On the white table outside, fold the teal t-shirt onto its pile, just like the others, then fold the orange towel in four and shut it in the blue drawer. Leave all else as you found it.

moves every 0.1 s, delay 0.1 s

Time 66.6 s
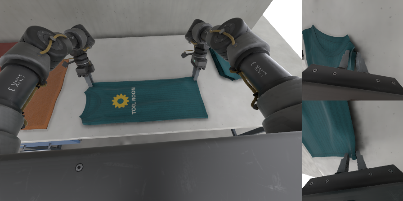C561 R569656375502593463494537593022e566566340 L412656362503593463494537593022e422566329

R500498504501499500500 L499498504501500500500
R500497508503499500500 L499497508503500500500
R500496510504500500500 L499496510504500500500
R500496510504500500503 L499496509504500501503
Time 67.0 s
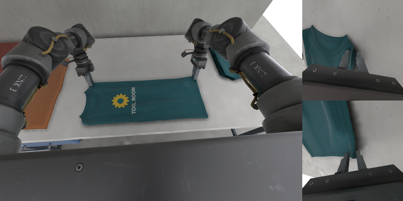C561 R569656376502593464493536593022e566565341 L412656363503593464494536593022e423566329

R500496509504500501500 L500496509504500501500
R500496508504500501507 L500495508504500500505
R501492506505500500500 L499491506506500500500
R500486504507500500505e536473500 L499486504508500500505
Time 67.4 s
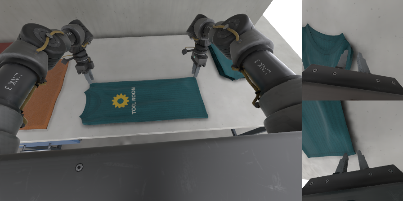C561 R569654380502595470493530595029e568564341 L412654368502595470494530595029e421564329

R499480504509500501500 L499481504508500500500
R498480503509500501500 L500481503508501501500
R496488499505498501500 L504487502506502500500
R494495495502496501500 L508495501503504499500
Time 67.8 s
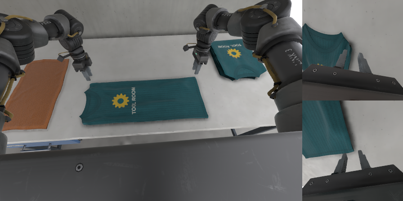C561 R569648382501598480493520598034e583553341 L412648369502598479494521598034e406554327

R489499491500494501500 L511500500500506499500
R486499488500492501503 L514499499500508500504
R483498484501489501500 L519498498501511499500
R480497481501488501505 L523497497501513499505
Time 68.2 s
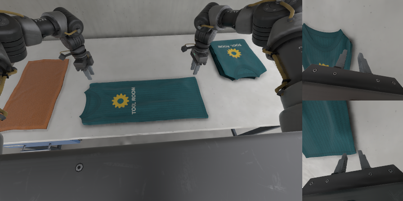C561 R565646378502599483484517597034e587550340 L416646369500599483502517599035e404552326

R476497477501486501500 L526497497501515499500
R473498476501484502500 L528498498502516499500
R471498474501482502500 L530498497502517498500
R471499473501482502505 L531498497501518498504
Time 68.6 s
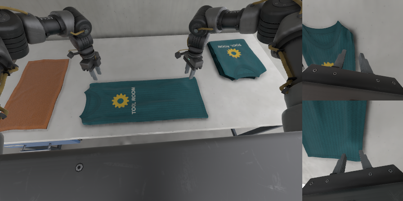C561 R555645370503599486465515592039e589547339 L426645369498599486523514596040e407550327

R470499473501482502500 L532499497501518498500
R470500473501482502500e487495502 L532500497502518498500
R470500473501482502500 L532500497502518498500
R470500473501482502504 L532500497502518499504
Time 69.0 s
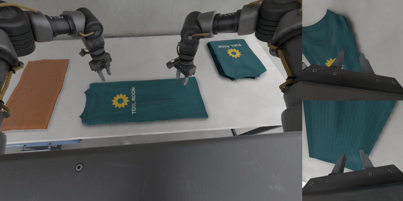C561 R543645359504599488442512580044e586546340 L439645367498599488547512587044e412549329

R470501473502482502500 L533501497502518499500
R470502473502482502500 L532501498502518498503
R469502473501482502500 L532502497501518498500
R469502473501482501504 L532503497501518498500e522496504
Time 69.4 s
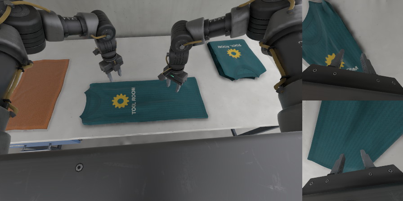C561 R530645347504600492422508563048e579546341 L453645366497600492569508572051e420548330

R470503473501482501500 L532503497502518498500
R470503473501482502503 L531503498502518499504
R469504473501482502500e470501501 L532504497502518499500
R470505473502482502500 L533505497502518498500
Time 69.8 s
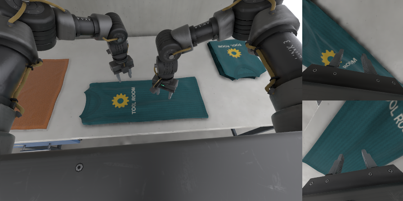C561 R518646336504600495409506540055e568547342 L466646365497600495585505552055e430547332

R471505474502482502500 L531505497502517498500
R471505474501483502503 L530505497502517498504
R474504477501485501500 L527504498501515499500
R477505479501486501500 L525504498501514499500
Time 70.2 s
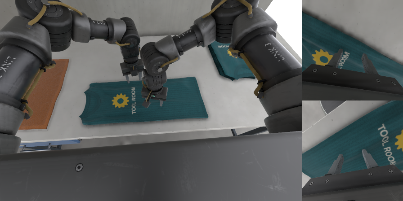C561 R507648326502600498402503518058e555548341 L478648364498600497595502532059e439548332

R481504483501488501500 L521504499501511499500
R484504486500490501500 L517504499501509499500
R487503490500493501500 L513503499501507499500
R491502493501495501503 L510502499501506499500
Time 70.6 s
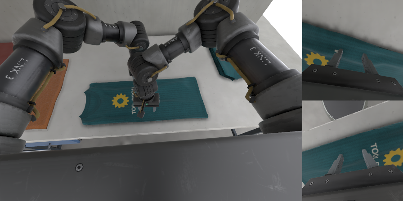C561 R498650318501600499400501499058e544550339 L488650364499600499599501514059e447549331

R495501495
R499500498 L502500499
hold
hold
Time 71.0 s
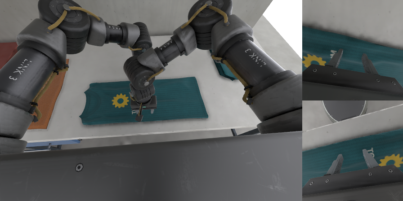C561 R494650316500600500400500493061e542551339 L491650363500600500600500507059e448549331

hold
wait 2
R500503500 L500503501500500500503
R500505500 L500506501
R500508499 L500508501
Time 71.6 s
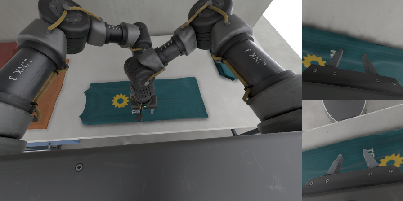C561 R494651316500600500400500493061e542551339 L491651363500600500600500507062e448550331

R500510499 L499510502
R500511499 L499511502
R499511499 L500511502
R499509499 L500509502
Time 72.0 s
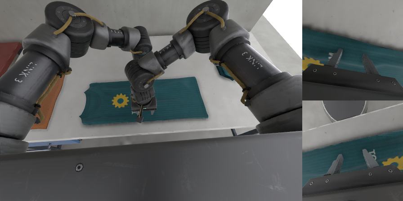C561 R495655315500600500400500493061e541555338 L491655364500600500600500507062e449553331

R500507499 L500507501
hold
hold
hold
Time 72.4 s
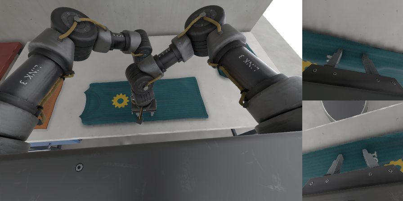C561 R494658315500600500400500493061e541557338 L491658365500600500600500507062e450555331

R500500500
R500501500 L500501500
R500503500 L500503500
R500503500 L500504500
R500503500 L500504499
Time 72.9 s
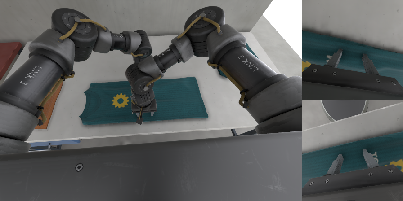C561 R494658315500600500400500493061e541558338 L491658365500600500600500507062e451556331

R500503500 L500503499
R500503499 L500503500
R500503499 L500503500
R500503500 L500503500
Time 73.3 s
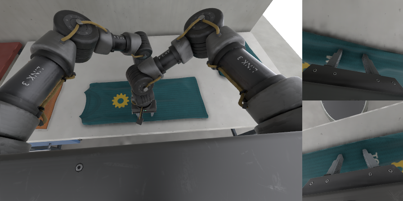C561 R494660315500600500400500493061e541559338 L491660365500600500600500507062e451557331

R500503500 L500503500
R500503500499500500493 L500503500500500501493
L500503500
R500503500
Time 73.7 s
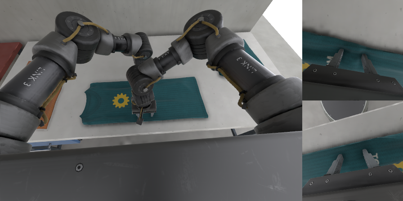C561 R494661315500600500400500493061e541560338 L491660365500600500600500507056e451557331

L499503500
R500502500500500500495 L499503500500500500495
hold
hold
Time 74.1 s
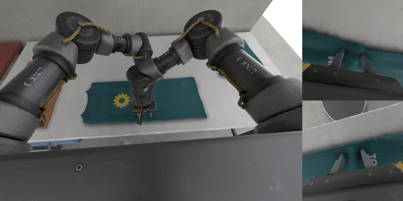C561 R494661315500600500400500493050e541560338 L491661365500600500600500507050e452558331

R501503501
R501503501500500500494 L499503500500500500493
hold
hold
L500504501
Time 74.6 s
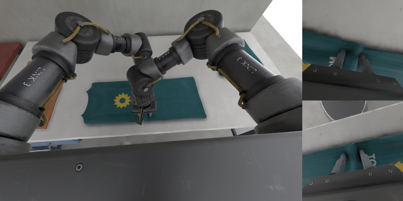C561 R494661315500600500400500493044e541560338 L491661365500600501600500507043e451558331

R500502500500500500494 L500504501499500500495
L499503500
R500503500
hold
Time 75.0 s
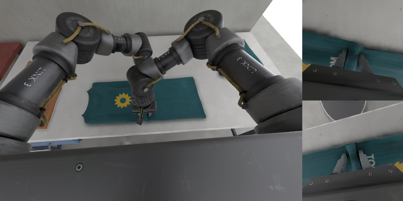C561 R494661315500600500400500493038e541560338 L491661365500600500600500507038e451558331

R500503500499500500494 L499504500500500501494
hold
R501503501500500500494 L500503500500500500494
hold
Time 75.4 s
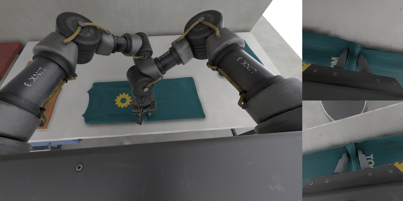C561 R494661315500600500400500493032e541560338 L491661365500600500600500507033e452558331

R500502501500500500494 L499504500500499500494
hold
R500503500500500500494 L499504500500500501493
L499503500
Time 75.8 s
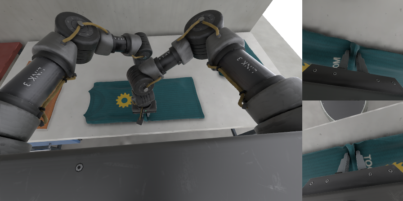C561 R494661315500600500400500493022e541560338 L491660365500600500600500507022e451558331

R501503500499500499492 L499503500499500500492
R501503500499500499492 L499504500499500500492
hold
R501503501500500500500
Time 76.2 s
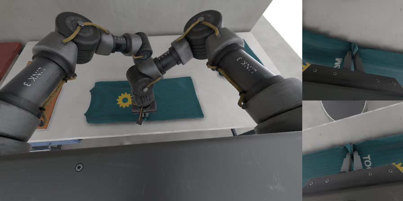C561 R494661315500600500400500493009e541560338 L491660365500600500600500507009e451558331

L500503500
hold
hold
L499504500
hold
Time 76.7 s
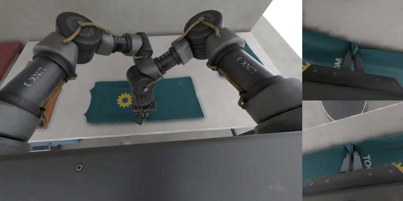C561 R494661315500600500400500493009e541560338 L491660365500600500600500507009e452558331

hold
hold
hold
hold
L500503500
hold
L500504500
hold
hold
hold
hold
hold
hold
L499503500
hold
L500504500
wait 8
L499503500
hold
L500504500
hold
hold
hold
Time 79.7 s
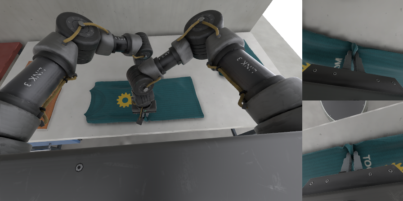C561 R494661315500600500400500493009e541560338 L491660365500600500600500507009e452558331

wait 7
L499503500
hold
L500504500
hold
hold
hold
hold
hold
R501501500 L499501500
R501497500 L500498501
R501493500 L500494501
R501488500 L500488500
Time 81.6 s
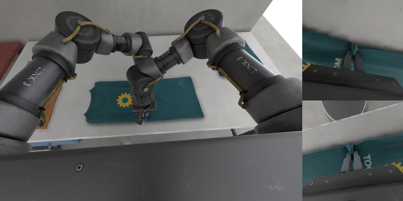C561 R495660315500600500400500493008e541559338 L491660365500600500600500507008e451557330

R500483500 L500483499
R500480500 L500480500
R500477500 L500476500
R500475500 L499474500
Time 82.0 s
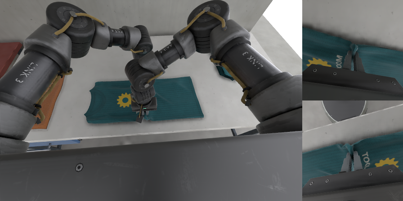C561 R495653315500600500400500493008e542555339 L491653365500600500600500507008e450553331

R500473500 L500473500
R500472499 L500473500
R500473499 L500472500
R500473500 L500472500
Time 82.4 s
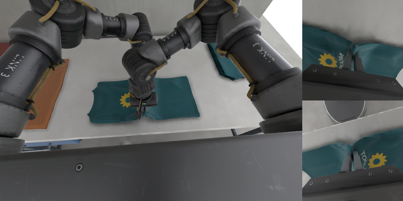C561 R495643315500600500400500493008e543546339 L491643365500600500600500507008e448545331

R500473500 L500473499
R500472500e503475498 L500473500
R500473500e502475497 L500472500
R500472500e502475496 L500472499
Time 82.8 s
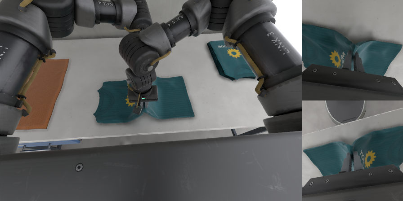C561 R495631315500600500400500493008e544537338 L491631365500600500600500507008e446537331

R500473500e503472495 L500472500
R500472500e502466492 L500472500
R500472499e502467491 L501473500
R500472499e505474493 L500472499
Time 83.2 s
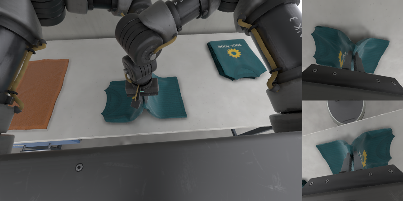C561 R495618315500600500400500493008e546525336 L491618365500600500600500507008e445529329

R500473499 L500472500
R500473500 L500472500
R500473500 L500473500
R500473500 L500473500
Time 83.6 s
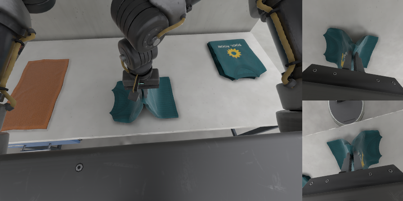C561 R494607315500600500400500493008e548515333 L491607365500600500600500507008e445521327

R500472500 L500472500e502479492
R500472500 L500472500e503476490
R500472500 L500472499e504475489
R500473499 L500473499e504479490
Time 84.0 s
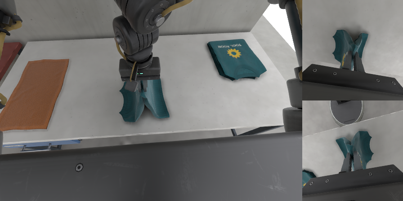C561 R495595315500600500400500493008e551507330 L491595365500600500600500507008e446513324

R500473500 L501473500e504482490
R500474500 L500473500
R500476500e505478486 L500476500
R500478500e504474483 L500478500
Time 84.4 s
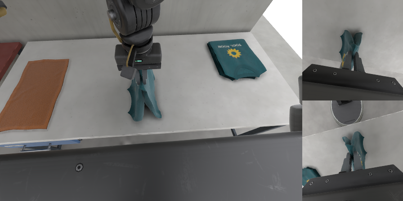C561 R495585315500600500400500493008e553499327 L491585365500600500600500507008e448505320

R500482499e503480486 L500482500e504486491
R500485499 L500484500e504486490
R500488500 L500489499500501500500
R501491501 L500492500500500500500
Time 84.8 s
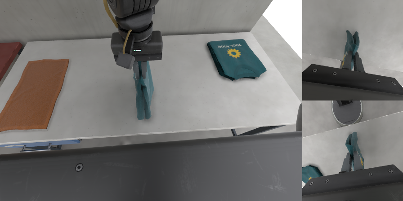C561 R495577315500600500400500493008e555491321 L491577365500600500600500507008e450499317

R502494501500498500500 L499494500500498500500
R504495500500496500500 L497495499500497500500
R506495499500495500500 L496494498500495500500
R507494498500493500500 L496493498500493500500
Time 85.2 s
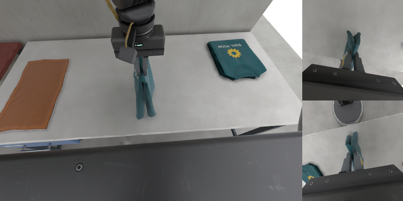C561 R496574315500600500401500490008e557489320 L490574364500600500600500510008e450497315

R509492499500491500500 L495491497500491500500
R511490500500490500500 L494490497500490500500e494492495
R513488501500488500500 L492489496500488500500e493488493
R515487500500486500500 L492487494500486500500e492489493
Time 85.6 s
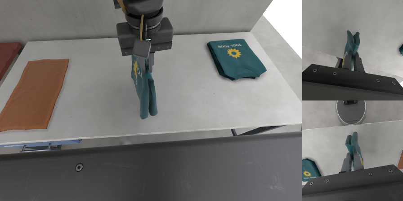C561 R499571315500600500402500479008e561487319 L488571363500600500598500521008e447495314

R516486501500485499500 L491486492500485500500e490491494
R517485502500484499500 L491484492500484500500e490489492
R517484504500483500500 L490484491500482500500e490486490
R518484505500482500500 L490484490500482500500e490485488
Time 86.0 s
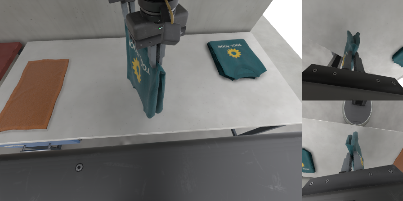C561 R507565316501600500410500456008e568484316 L484565360500600500590500544008e444491311

R518490505500482500500 L491490488500482500500e488488490
R517496506500482500500 L492495487500482500500e486493494
R516499507500482500500 L492499487499482500500e484497498
R515500508500482500500 L492500488499482500500e485496497
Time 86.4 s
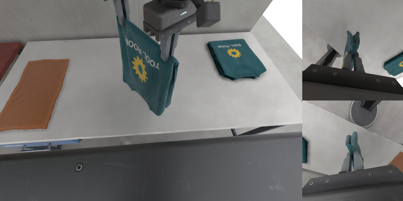C561 R514561319500600500425500434008e576481313 L481561356500600500575500566008e438486308

R515500509500482500500 L493500486500482500500e486494495
R514500509500482499500 L495500484500481500500e486496495
R513499509500482499500 L496499483500481500500
R512500510500482500500 L496500483500482500500
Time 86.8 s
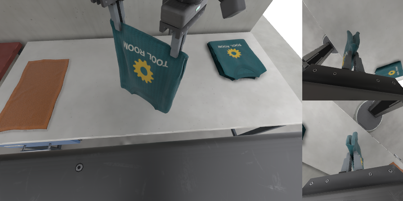C561 R520562322501600500445500417008e581481312 L478562350500600500555500583008e432484306

R511500512500482500500 L496500484500482500500e488497495
R511500512500482500500 L498500484499482500500e491493492
R510499511500482500500 L499499482499482500500e492494493
R508499511501482500500 L500499482500483500500
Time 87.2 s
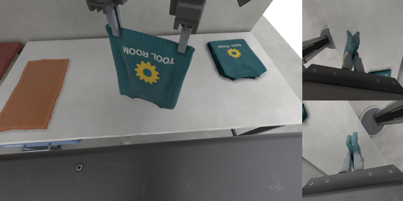C561 R525562327500600500468500405008e585482311 L477562343500600500532500595008e427483304

R507500511501484500500 L501499483500484500500
R505500510500485500500 L501500485500485500500
R504500509500487500500 L501500487499487500500
R503500508500489500500 L502500489499489500500
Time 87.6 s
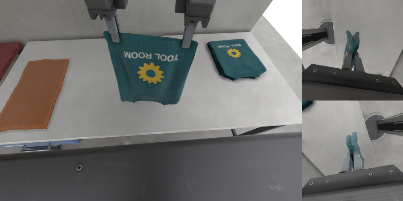C561 R527561331500600500491500400008e587482312 L477561336500600500510500600008e424482303

R503499506500491500500 L502500490500490500500
R502499505500492500500 L502499492500492500500
R501499504500494500500 L501499493500494500500
R501500503500496500500 L501500495500495500500
